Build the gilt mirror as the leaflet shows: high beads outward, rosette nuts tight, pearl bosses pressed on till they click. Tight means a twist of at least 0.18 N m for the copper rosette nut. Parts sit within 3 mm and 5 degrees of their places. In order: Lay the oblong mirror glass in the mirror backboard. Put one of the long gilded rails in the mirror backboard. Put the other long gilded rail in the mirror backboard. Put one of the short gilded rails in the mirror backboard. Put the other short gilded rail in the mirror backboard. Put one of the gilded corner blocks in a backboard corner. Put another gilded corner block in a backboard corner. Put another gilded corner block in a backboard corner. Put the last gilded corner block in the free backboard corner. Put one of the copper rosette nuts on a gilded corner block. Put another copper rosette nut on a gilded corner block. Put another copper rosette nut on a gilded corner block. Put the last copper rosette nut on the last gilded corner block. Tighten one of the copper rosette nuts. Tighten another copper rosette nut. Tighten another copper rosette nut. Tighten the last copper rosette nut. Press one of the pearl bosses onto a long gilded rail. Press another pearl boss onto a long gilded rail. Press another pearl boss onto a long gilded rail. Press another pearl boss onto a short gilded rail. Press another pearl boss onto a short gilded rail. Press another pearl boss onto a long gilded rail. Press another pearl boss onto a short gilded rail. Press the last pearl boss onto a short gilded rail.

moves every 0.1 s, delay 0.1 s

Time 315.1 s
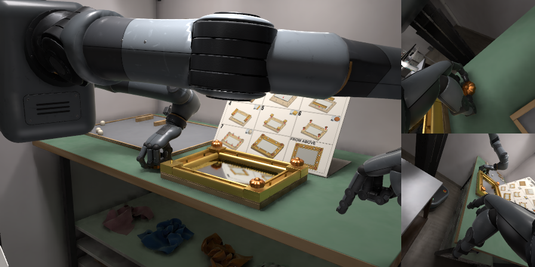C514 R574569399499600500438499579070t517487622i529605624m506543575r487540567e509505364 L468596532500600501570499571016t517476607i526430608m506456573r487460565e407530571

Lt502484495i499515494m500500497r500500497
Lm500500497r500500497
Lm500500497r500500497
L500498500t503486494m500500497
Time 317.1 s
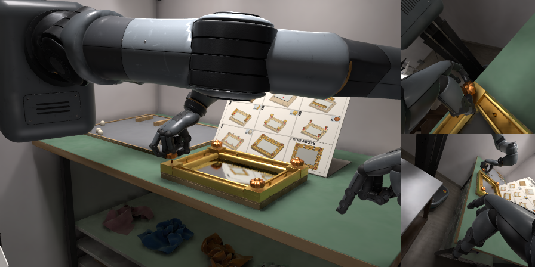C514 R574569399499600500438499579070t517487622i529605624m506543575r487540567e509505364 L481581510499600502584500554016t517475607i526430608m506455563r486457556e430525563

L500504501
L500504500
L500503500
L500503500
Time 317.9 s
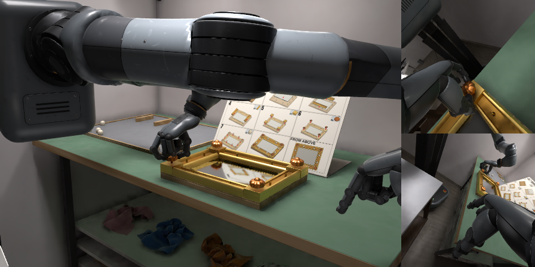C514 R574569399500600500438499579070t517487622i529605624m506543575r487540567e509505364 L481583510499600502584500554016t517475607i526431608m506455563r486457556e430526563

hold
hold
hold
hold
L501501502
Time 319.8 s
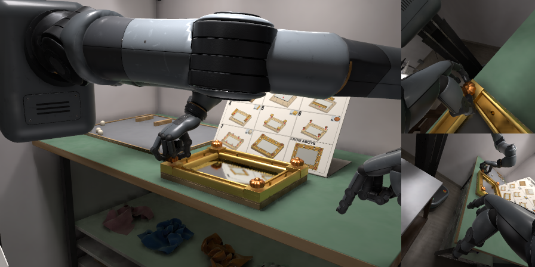C514 R574569399499600500438499579070t517487622i529605624m506543575r487540567e509505364 L482584510499600502584500554016t517475607i526431608m506455563r486457556e430526563

L499500501
hold
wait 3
L500501500
hold
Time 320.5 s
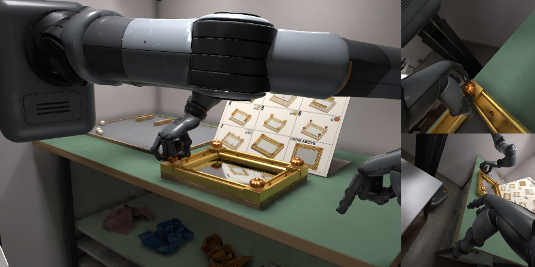C514 R574569399499600500438499579070t517487622i529605624m506543575r487540567e509505364 L481584510499600502584500554016t517475607i526431608m506455563r486457556e430526563

L500502500
L500502500
L500503500
hold
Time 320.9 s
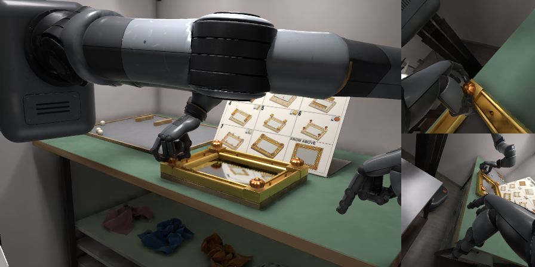C514 R574569399500600500438499579070t517487622i529605624m506543575r487540567e509505364 L481584510499600502584500554016t517475607i526431608m506455563r486457556e430526563

L500500500
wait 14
Lt502492498i499508497
L500499500t501498499i500503499
Lt500501500i500499500
L500497501t500501500
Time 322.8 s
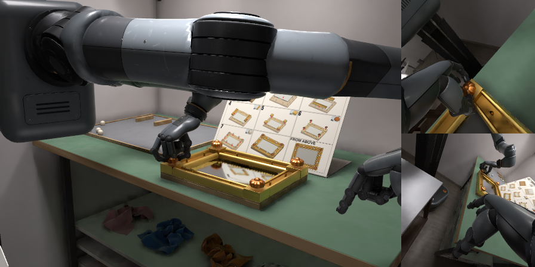C514 R574569399499600500438499579070t517487622i529605624m506543575r487540567e509505364 L481584510499600502584500554017t517476607i526431608m506455563r486457556e430527563

L499488501t500502500i500498500
L499479500500499500500t500503501i500498500e502484505
L500483500500492500500t500507500i500494500m500501503r500501503e497480509
L500491500500483500500t500506500m500502507r500502506e490487510
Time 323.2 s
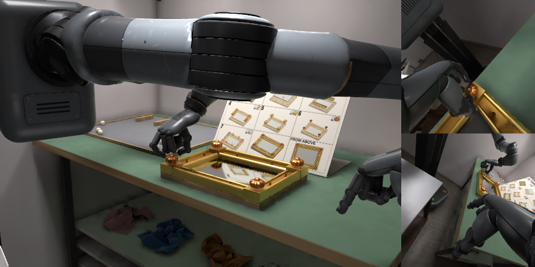C514 R574569399499600500438499579070t517487622i529605624m506543575r487540567e509505364 L481579510500600502584500555020t517478607i526428609m506455563r486457556e430523564

L500496501500477500500m500502507r500502507
L500499502499474500500m500500507r500501506
L500500501499474500500m500499505r500500504e477508508
L500499501499474500500t501501500r500500503
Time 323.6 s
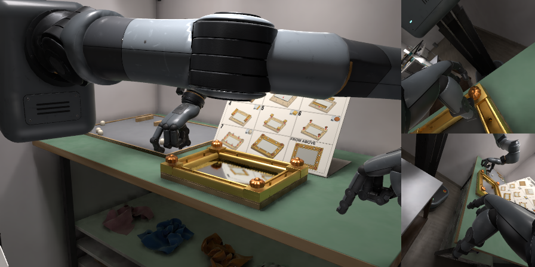C514 R574569399499600500438499579070t517487622i529605624m506543575r487540567e509505364 L482577510500600501562499579027t517484607i527423609m506457571r487460564e424520568

L500500501499474500500m500500502
L500500501500474500500
L500500501500474500500
L500500501500474499500
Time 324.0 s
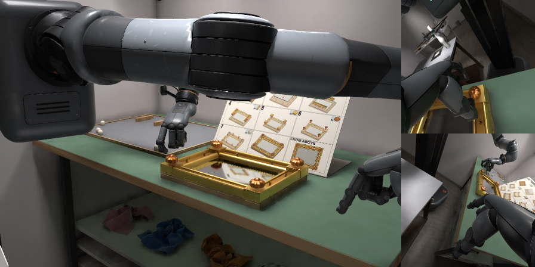C514 R574569399499600500438499579070t517487622i529605624m506543575r487540567e509505364 L482577511499600501526500597028t518484608i527423609m506456575r487460566e413522572

L500500500500474499500
L500500500499475500500
L500502501499476500500e479495504
L500503501500479500500
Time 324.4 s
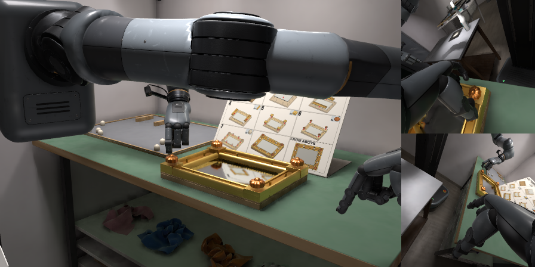C514 R574569399499600500438499579070t517487622i529605624m506543575r487540567e509505364 L482577511500600500486500599028t518484608i527423609m506456575r487460566e403521574

L500501500500488499500
L500500500500496499500
L500500500
hold
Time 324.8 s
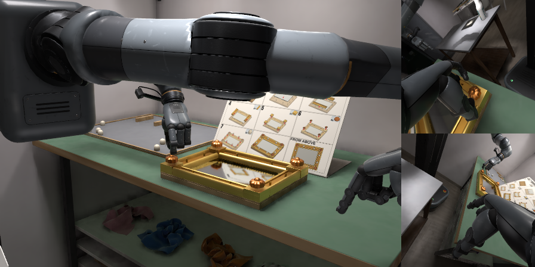C514 R574569399499600500438499579070t517487622i529605624m506543575r487540567e509505364 L482577511501600500466500594028t518484608i527423609m506456575r487460566e398520575

hold
Le502488503
Le506479504
L500500500e507478503
Le507479502
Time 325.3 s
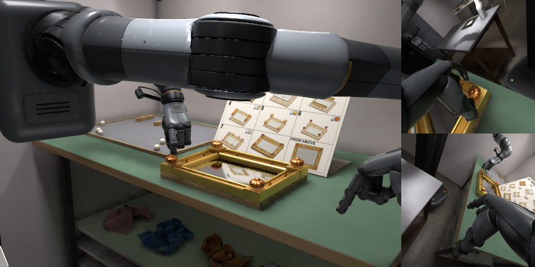C514 R574569399499600500438499579070t517487622i529605624m506543575r487540567e509505364 L482577511501600500466500594028t518484608i527423609m506456575r487460566e399515576

Le506483501
L499500500
hold
hold
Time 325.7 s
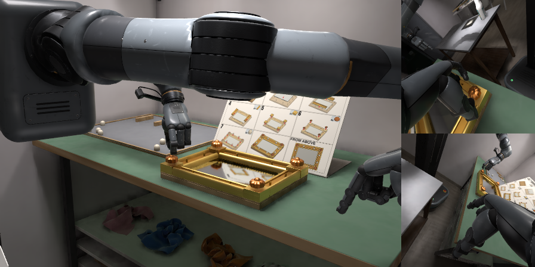C514 R574569399499600500438499579070t517487622i529605624m506543575r487540567e509504364 L482577511501600500466500594028t518484608i527423609m506456575r487460566e401508577

hold
R500494500
R500488500
R500484500
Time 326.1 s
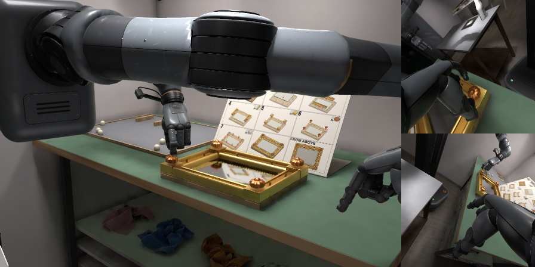C514 R574568399499600500438499579070t517487622i529605624m506543575r487540567e508504364 L482577511501600500466501594028t518484608i527423609m506456575r487460566e401508577

R500484500
R500490500
R500497500
hold
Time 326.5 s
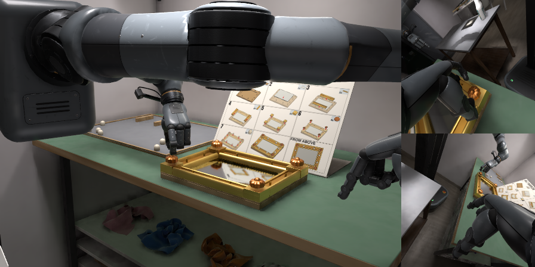C514 R574562399500600500438499579070t517487622i529605624m506543575r487540567e508502364 L482577511501600500466501594028t518484608i527423609m506456575r487460566e401508577

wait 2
R498501504500497500500
R495504515501491500500
R490509530501483500500e509504510
R485511545502474499500e512504515
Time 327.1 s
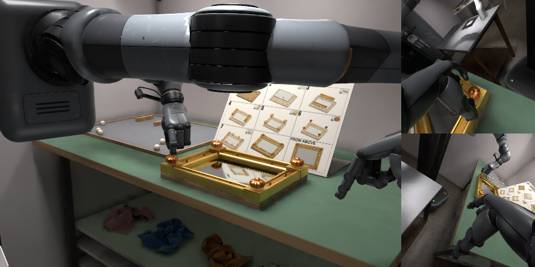C514 R573563402499600501433499575070t517487622i529605624m506543575r487540567e509503365 L482577511501600500466501594028t518484608i527423609m506456575r487460566e401508577

R479510558503465499500e516505522
R473508566503458498500e520506530
R467504569503453498500e520503534
R462501568503449498500e519499537
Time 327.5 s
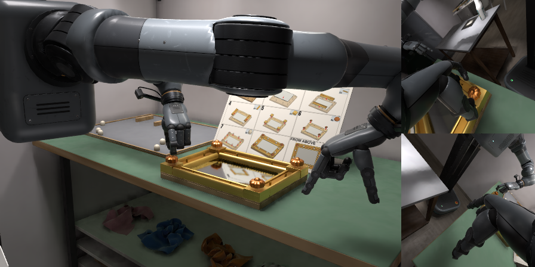C514 R564568426500600504405499532070t517487622i529605624m506543575r487540567e516505374 L482577511501600500466500594028t518484608i527423609m506456575r487460566e401508577

R459496563502448498500e518495541
R459492555500449498500e516488541
R462492544499452498500e513485540
R467491533497458498500e508486536
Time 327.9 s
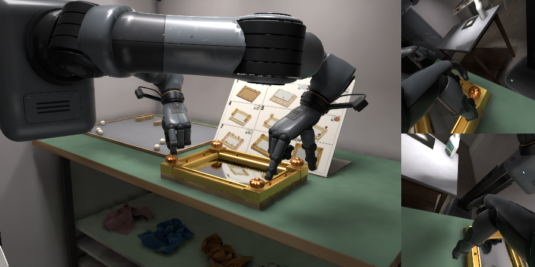C514 R546567454500600506411502454070t517487622i529605624m506543575r487540567e524502392 L482578511501600500466500594028t518484608i527423609m506456575r487460566e401508577

R473491524496466498500e505487530
R480494515496475499500e503489524
R488496509498484499500e501491514
R495498504499493499500e500496505
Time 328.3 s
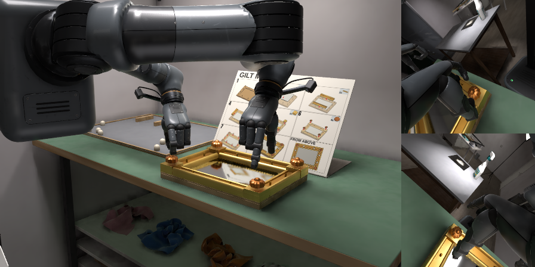C514 R534563466500600500447501415070t517487622i529605624m506543575r487540567e526497406 L482577511501600500466501594028t518484608i527423609m506456575r487460566e401508577

Re500500501
R500500499
hold
hold
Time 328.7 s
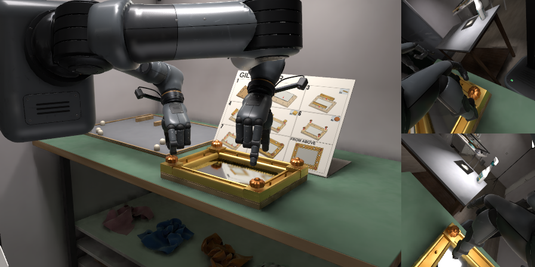C514 R533563467501600499453500412070t517487622i529605624m506543575r487540567e526496407 L482577511501600500466501594028t518484608i527423609m506456575r487460566e401508577

R499505500t500505501i500494501e500497502
R499512500500500501500t500511501i499489501e500496504
R500518500t500510501i499489500e500499504
R500524500t500511499i499488495
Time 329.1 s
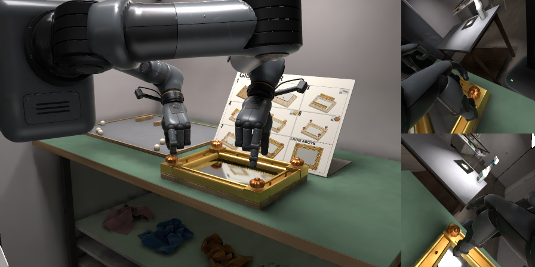C514 R533566466501600499453500412061t517493623i528598625m506543575r487540567e526495408 L482577511501600500466501594028t518484608i527423609m506456575r487460566e401508577

R500524500t500511494i499488489
R500519500t500514486i499487485
R499511500t500511489i500496496
R499504500t500506499i500496500m500500498r500500499
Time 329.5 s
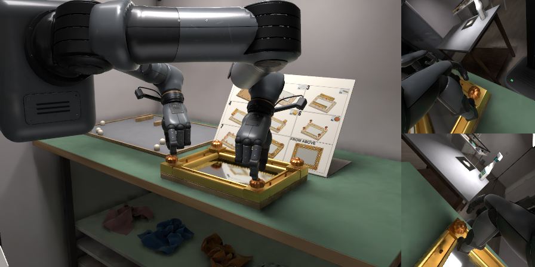C514 R533575467500600499453500412036t517509617i527580614m506543575r487540567e527499410 L482577511501600500466501594028t518484608i527423609m506456575r487460566e401508577

Rt500500498i500498497m500501500r500501500
R500500500t500500499i500499499
Rt500508497i499494499m500500498r500500498
Rt500500497i500500498m500499500r500499500
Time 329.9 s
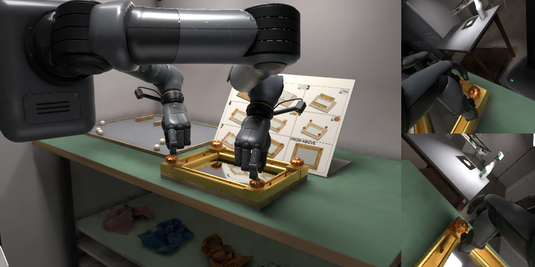C514 R533577467501600499453500412030t517515611i527577612m506544575r487541566e527499410 L482577511501600500466501594028t518484608i527423609m506456575r487460566e401508577

Rt500501500i500499499
R500501500t501507498i500493496m500500498r500500498 L500501500
R501504499t500499498i500502499m500501501r500501501 L501504500500500501500
R501508499500500499500 L501508499
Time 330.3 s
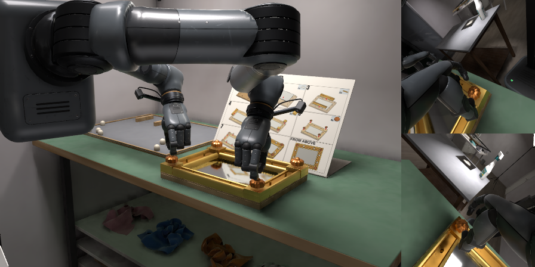C514 R533577467501600499453500412020t518521610i526571609m506544573r487540565e527499410 L482578511501600500466500594028t518484608i527423609m506456575r487460566e401508577

R500510500m500500502r500500502 L501510499
R500511500 L500510500501499500500
R500509500 L500508500
R499506500 L500507500500500500500
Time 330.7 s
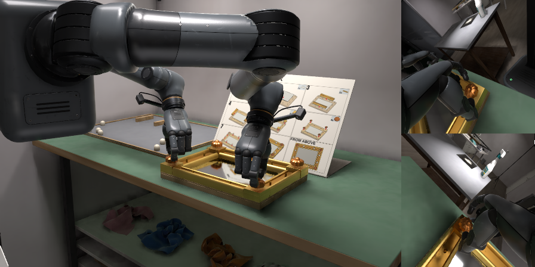C514 R533581466501600499453500412028t517516608i527577609m506544575r487540567e527501411 L482582511500600501466499594028t518484608i527423609m506456575r487460566e402511576

R499504500 L500505500
R500503500
hold
L499500500
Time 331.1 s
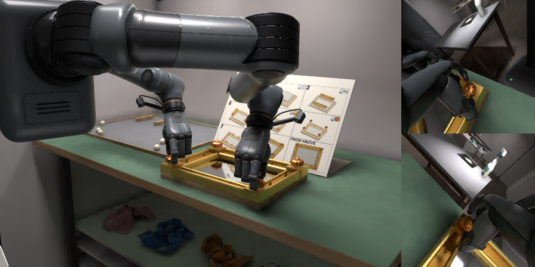C514 R533583467501600499453500412028t517516608i527577609m506544575r487540567e527503411 L482584511500600500466500594028t518484608i527423609m506456575r487460566e403512576

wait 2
Rt500503500i500496500 Lt500497500i500503500
Rt500509500i499491500 L500501501t500491500i499509500
Rt500512500i499488500 Lt500488500i499512500
R500499500500502500500t500504500i500499499 L500500500500502499500i499507500
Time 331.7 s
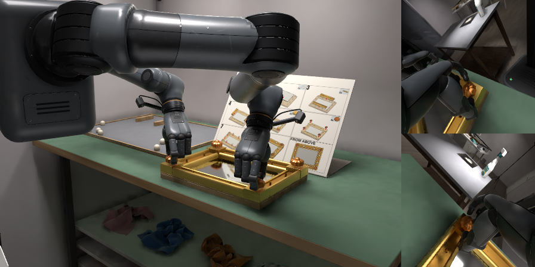C514 R533583467501600499453500412023t517519608i526573609m506544575r487540567e527503411 L482584511500600500466500594023t518481608i526427609m506456575r487460566e402512576

R500499500500511500500t501504498i500496497m500500498r500500498 L500500499500511500500t500500499i500501499m500500499r500500499
R500500500501523500500t501510496i499489494m500500497r500500497e500499496 L500500498500524500500t501494497i500506496m500500497r500500497
R501501500501538500500t502515494i499486493m500500497r500500497 L500500497500539500500t501488496i499512494
R501500501500550501500i499487495m500500497r500500497 L500500497500550500500t501487496i499512494m500500497r500500497e543508488
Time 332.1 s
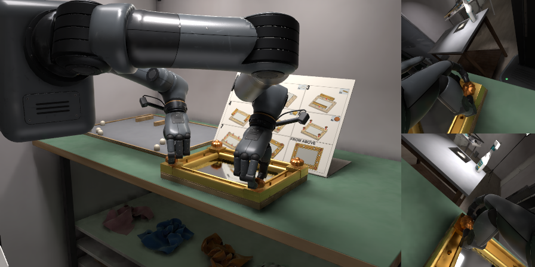C514 R533583467501600500438501422016t517523607i526568608m506544573r487540565e527503410 L482584511500600501484500599017t517477607i526431608m506456574r487460565e406513575

R502500501500556501500t503517494i499484494m500500497r500500497 L500499497500555501500t501487496i499513494m500500497r500500497
R502500500501557500500m500500497r500500497e496495468 L499499497500556501500t502483494i499516493m500500497r500500497e548503480
R502500500501556500500m500500497r500500497 L499499497500556500500i499517493m500500497r500500497
R502500499501556500500m500500497r500500497 L498499497501557500500m500500497r500500497
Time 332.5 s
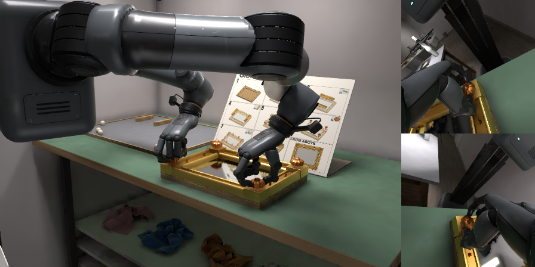C514 R534583467500600500400500491016t516524608i526569608m506544569r487540561e526502400 L482584511500600500560500580016t517476607i526432608m506456570r487460561e425516569

R502501499501556500500e486486458 L498500498501557500500m500500497e536494477
R502501498500556500500m500500497r500501498 L498500498501556500500m500500497r500499498e534477479
R502501498500554500500 L498500498501554500500e532465479
R502501498500551499500 L498500499501551500500m500499498r500499499e525464482
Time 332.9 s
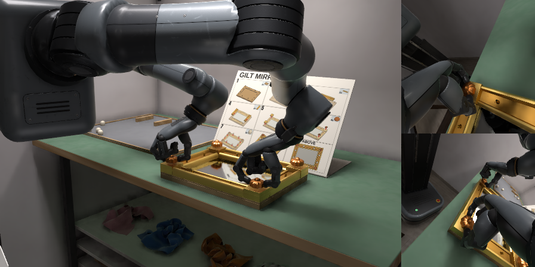C514 R535583467500600500428500570015t516524608i526569608m506544566r487541558e520496382 L481584510500600501600500507016t517476608i526432609m506456566r487459558e441512559

R501501498501534499500m500501498r500501499 L498500499501534500500
L499500499501513500500r500499499
R501501500500502500500
hold
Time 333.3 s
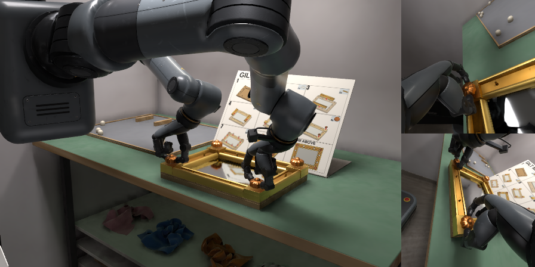C514 R535583467500600502471498596016t516524608i526569609m506545563r487542557e514492373 L480584510500600502591501458016t517476608i526432609m506455564r487458557e448503554

Rt503514495i499486494r500501500 Lt502486495i499514494
Rt501506498i500494498 Lt501494498i500506498
R500501501500499500500t500499500i500500501r500499500 L500500499t500501500i500500501
R500500501500491500500t500499500i500501500r500499500 L500499499499491499500i500499500e498498502
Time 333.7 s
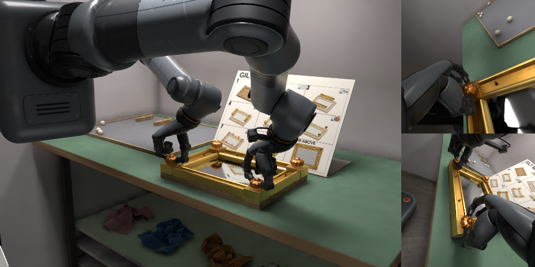C514 R536583467500600502471498596016t517524608i526569609m506545563r486543557e514491373 L480584510500600503590501457016t517476608i526432609m506455564r486458556e448503554

R500499501500479500500t500498500i500502500 L501498499500479499500t500502500i500498500
R499499501500464500500t499498500i500502499 L502499500500464500500t500503500i500498499
R498499502500451500500t499495500i500504499m500500501r500500501 L502499500500451500500t500505501i501496499m500500501r500500501e484505515
R498499502499445500500t500495500i500504500m500499505r500499505e519516540 L502499501500446500500t500506500i501495499m500501505r500501505
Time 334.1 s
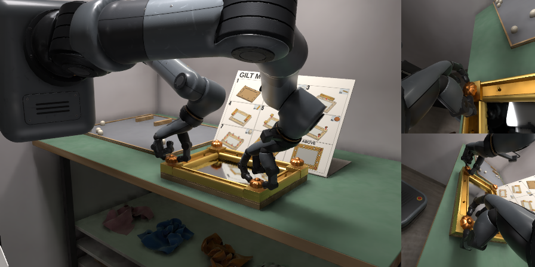C514 R535582467500600502443499582020t517522608i526572609m506545563r487542557e518495378 L481583510500600502599500488021t517479608i526429609m506455564r486458556e446503556

R497499501499443500500t501497500m500500506r500499505 L502500501499444500500t500502499i500497500m500500506r500501505
R496499500499443500500m500500506r500499506e513510542 L502500502499443499500t500500499m500500506r500501505e467498524
R497500500499444499500m500500506r500499505e510507540 L501500502500444500500m500500506r500501505
R498499499499444499500m500499505 L501499502500444500500r500501505
